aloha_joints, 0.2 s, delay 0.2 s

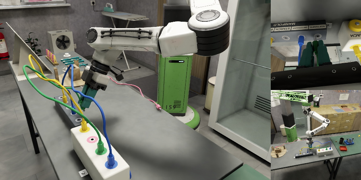R joints -3 73 105 116 -40 -71 -75, 586 -390 925, 29 -41 -86, 74 67 -7, 15. Torso joints 510. Base. Camera 1255 -166 1300, -90 -6 -43, -6 100 0
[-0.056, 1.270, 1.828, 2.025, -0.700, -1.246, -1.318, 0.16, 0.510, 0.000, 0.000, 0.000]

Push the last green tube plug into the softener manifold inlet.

[-0.063, 1.238, 1.901, 2.041, -0.435, -1.199, -1.322, 0.00, 0.510, 0.000, 0.000, 0.000]
